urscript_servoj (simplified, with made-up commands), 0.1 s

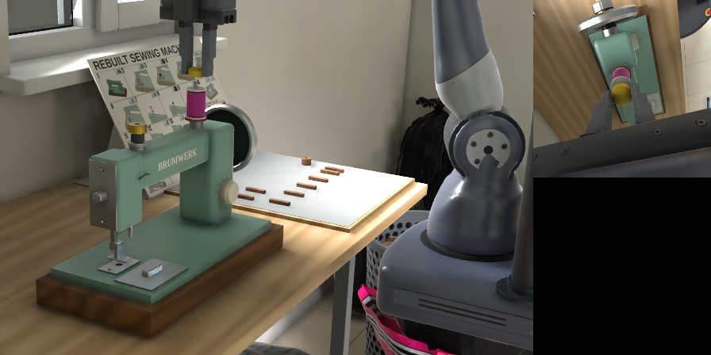R joints -21 23 67 0 89 111, 484 162 320, 0 0 -100, -100 1 0, 26. Torso joints 513. Base. Camera -222 1313 558, 43 -85 -29, -89 -46 4
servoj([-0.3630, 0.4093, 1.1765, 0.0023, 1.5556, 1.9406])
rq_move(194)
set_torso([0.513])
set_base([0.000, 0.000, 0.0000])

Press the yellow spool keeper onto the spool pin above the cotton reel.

servoj([-0.3632, 0.4105, 1.1739, 0.0021, 1.5568, 1.9410])
rq_move(255)
